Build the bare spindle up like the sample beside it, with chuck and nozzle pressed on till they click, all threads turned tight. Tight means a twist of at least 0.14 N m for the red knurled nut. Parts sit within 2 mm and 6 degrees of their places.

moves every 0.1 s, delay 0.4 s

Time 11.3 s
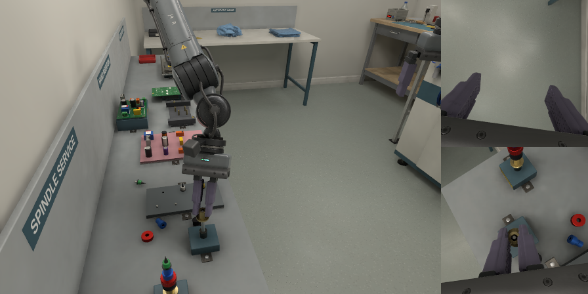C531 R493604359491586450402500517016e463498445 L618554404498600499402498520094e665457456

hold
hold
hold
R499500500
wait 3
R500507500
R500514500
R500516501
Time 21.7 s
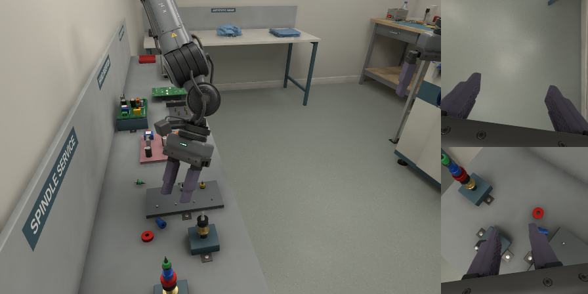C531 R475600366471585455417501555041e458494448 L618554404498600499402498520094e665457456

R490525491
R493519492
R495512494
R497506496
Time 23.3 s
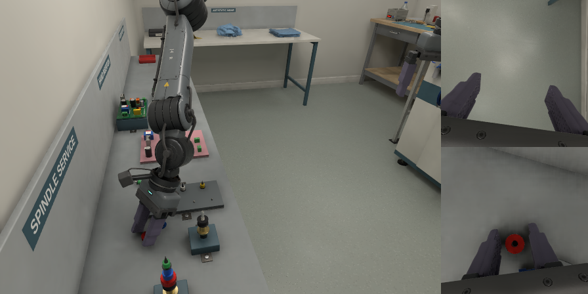C531 R457625361464587466432500573041e479512441 L618554404498600499402498520094e665457456

R500498500
R501491500
R504480500500501500500
R516468499500503500500
R531460497500504500500
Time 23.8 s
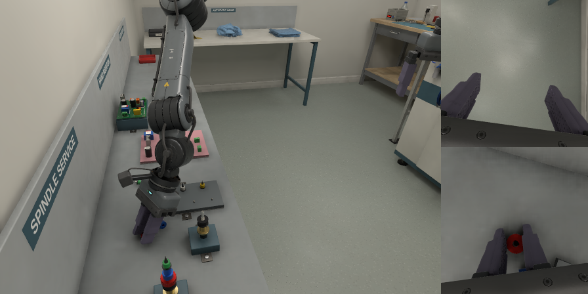C531 R457625360464587466432500573026e479512441 L618554404498600499402498520094e665457456

R545460496501504500500
R552463495501505500500
R550470495500505500500
R544476495500505500500
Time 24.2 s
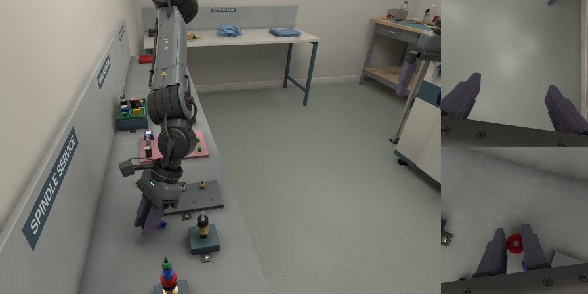C531 R459618361463587466433500574026e472508443 L618554404498600499402498520094e665457456

R530488497501504500500
R517498498501503500500
R507502500
hold
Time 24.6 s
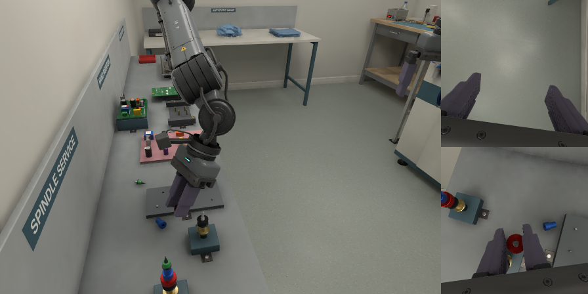C531 R481600359461587469439500579026e472506442 L618554404498600499402498520094e665457456

hold
R500503500499500499500
R500507501499500498500
R500509501499500498500
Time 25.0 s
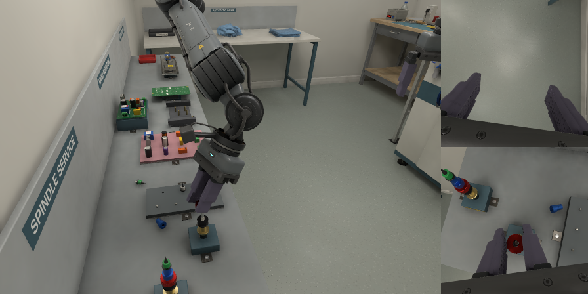C531 R490597358459587472443500582026e477510440 L618554404498600499402498520094e665457456

R500509500
R500510499
R500510500
R501508500
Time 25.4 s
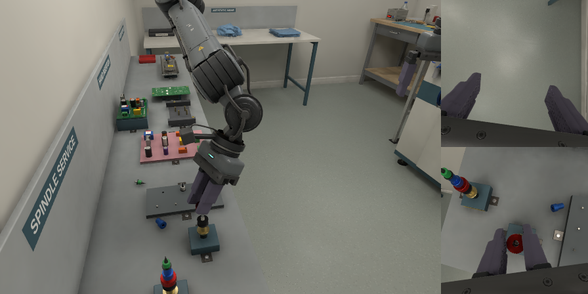C531 R490599358460587471443501582026e477510440 L618554404498600499402498520094e665457456

R501505500
R500503500
R499502500
hold
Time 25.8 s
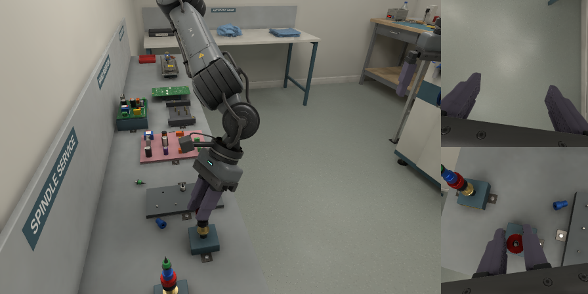C531 R490602358461587471443502582026e478510440 L618554404498600499402498520094e665457456

hold
R500500500
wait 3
R500500500500500500510
hold
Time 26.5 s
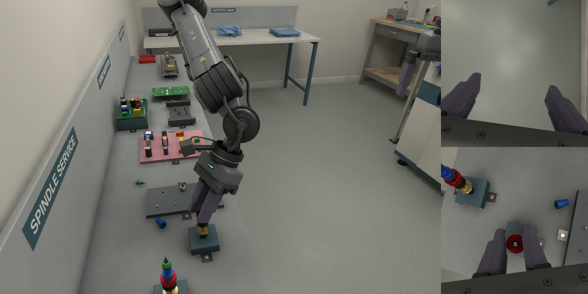C531 R490604358461587471443502582026e478511440 L618554404498600499402498520094e665457456

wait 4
R500500500502492498500
R502502499506472495500
R503503499509456493500
R504502500511450493500
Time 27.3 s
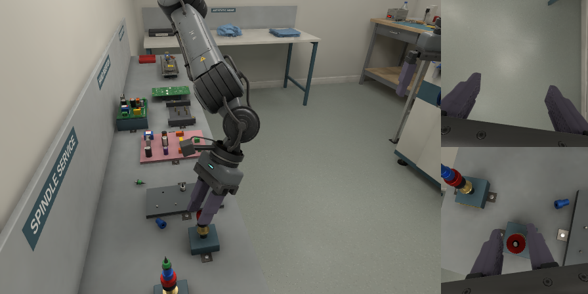C531 R491604358461587471443502582036e478511440 L618554404498600499402498520094e665457456

R505502501513449495500
R504501502513449497500
R503501502513449500500
R501501503513450503500
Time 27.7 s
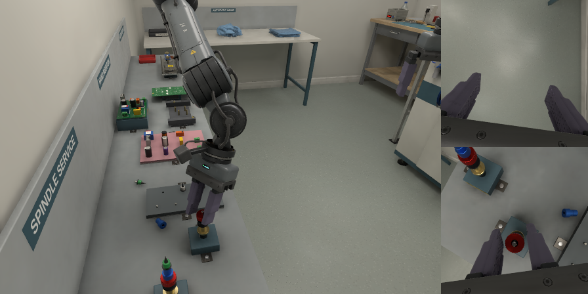C531 R491605358478592467416500555036e472505440 L618554404498600499402498520094e665457456

R502501503512450505500
R500500503511449508500
R499500502508454508485
R499499501504467505500
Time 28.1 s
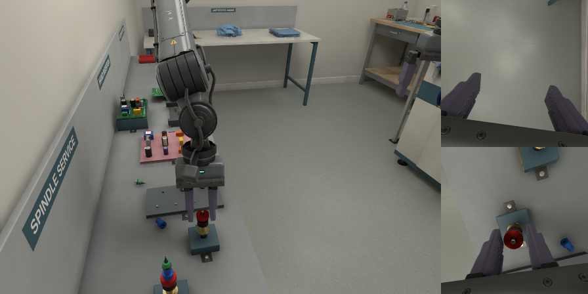C531 R493606359504598480402500480036e473499434 L618554404498600499402498520094e665457456

R499500501502481502500
R499501501500492501500
R501500500500498500500
hold
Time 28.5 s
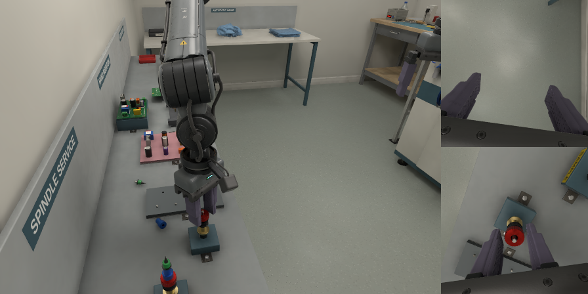C531 R493606360502600499442500419036e486496422 L618553404498600499402498520094e665457456

R500500500500500500500
R500500500500500500493
R500500500500500500504
hold
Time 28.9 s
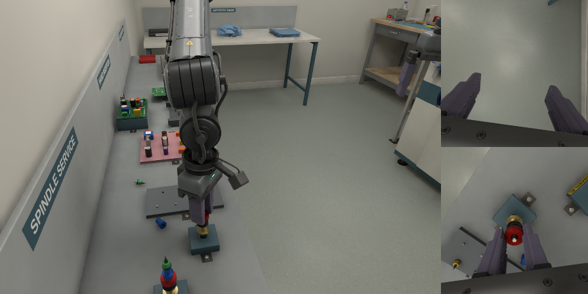C531 R493606360500600500457500410026e487496421 L618554404498600499402498520094e665457456

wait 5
R500500500500525500500
R501500500500550500500
R500500500500558500500
R500500499500558500500
R500500499500558500500
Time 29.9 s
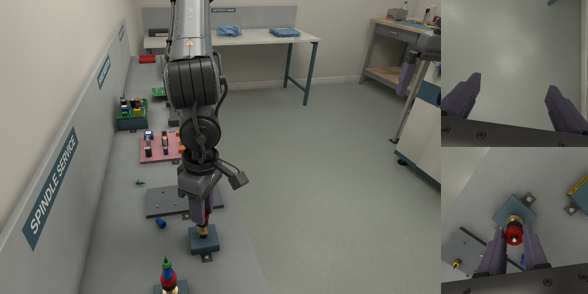C531 R493606360500600500457500410026e487496421 L618554404498600499402498520094e665457456

R500500499499559500500
R500500499499559500500
R499500499500558500500
R499500499500558500500
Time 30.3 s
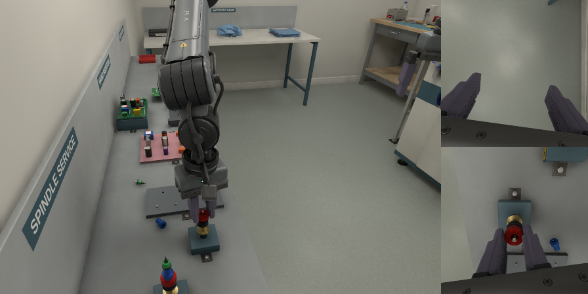C531 R493606360500600501405500470026e488499422 L618554404498600499402498520094e665457456

R499500499500559500500
R499500499500559500500e502511507
R499500499500558500500
R499500500500558500500
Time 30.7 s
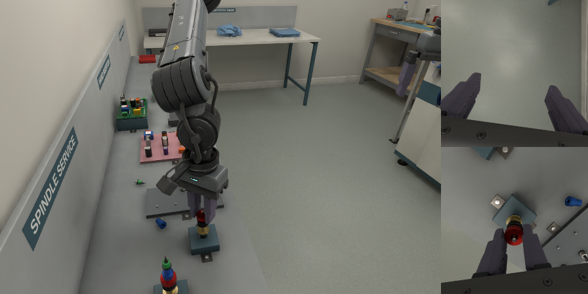C531 R493606360500600500417500556026e488502424 L618554404498600499402498520094e665457456

R499500500500559500500
R499500500500559500500
R499500500500558500500
R499500500500558500500
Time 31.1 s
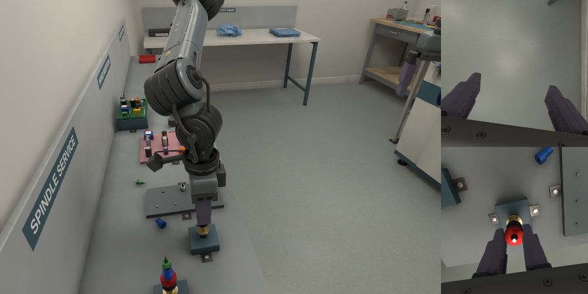C531 R493606360501600500492500600026e488506427 L618554404498600499402498520094e665457456

R499500500500559500500
R499500501500559500500
R499500501500558500500
R499500501501558500500
